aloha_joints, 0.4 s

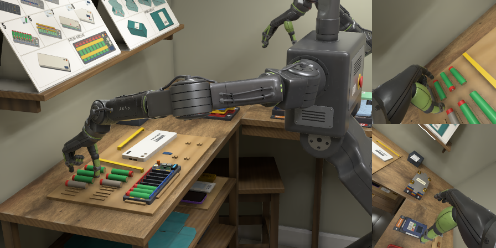R joints -39 76 91 136 98 -103 32, 267 -380 266, 0 0 -100, 100 0 0, 96, tips 15 -12 123, 21 106 124, 4 106 125, -13 107 122, -28 104 102. L joints 100 58 -117 76 86 -38 24, 604 405 48, 0 0 -100, -100 1 0, 49, tips 15 -3 124, 15 -90 125, 7 -44 74, -10 -40 66, -21 -39 60. Torso joints 346. Base. Camera -307 1585 721, 41 -84 -35, -90 -43 -3
[1.740, 1.009, -2.046, 1.326, 1.494, -0.659, 0.414, 0.51, 0.015, -0.003, 0.124, 0.015, -0.090, 0.125, 0.007, -0.044, 0.074, -0.010, -0.040, 0.066, -0.021, -0.039, 0.060, -0.684, 1.318, 1.594, 2.374, 1.716, -1.791, 0.566, 1.00, 0.015, -0.012, 0.123, 0.021, 0.106, 0.124, 0.004, 0.106, 0.125, -0.013, 0.107, 0.122, -0.028, 0.104, 0.102, 0.346, 0.000, 0.000, 0.000]

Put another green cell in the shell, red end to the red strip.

[1.754, 0.982, -2.078, 1.329, 1.399, -0.668, 0.590, 0.51, 0.015, -0.004, 0.124, 0.015, -0.089, 0.125, 0.007, -0.044, 0.073, -0.010, -0.041, 0.066, -0.021, -0.039, 0.060, -0.683, 1.320, 1.593, 2.373, 1.717, -1.792, 0.567, 1.00, 0.015, -0.012, 0.123, 0.021, 0.106, 0.124, 0.004, 0.106, 0.125, -0.013, 0.107, 0.122, -0.028, 0.104, 0.102, 0.346, 0.000, 0.000, 0.000]
